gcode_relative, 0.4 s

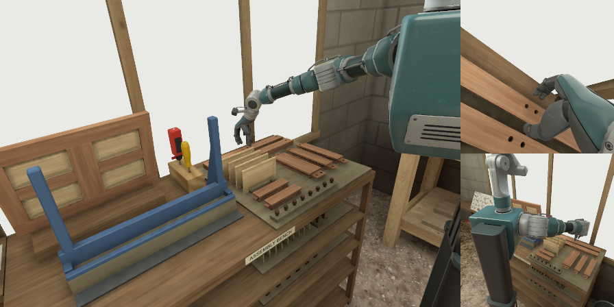R 658 -442 67, -15 8 -99, 89 -42 -17, 57, tips 15 11 125, 24 83 126, 6 83 125, -10 40 66, -22 39 60. Base. Camera 132 591 567, 46 -78 -43, -88 -47 -8

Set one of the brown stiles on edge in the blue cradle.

G91 G1 X-2.6 Y-3.6 Z-14.1 A-0.2 B0.2 C0.0 S56.8
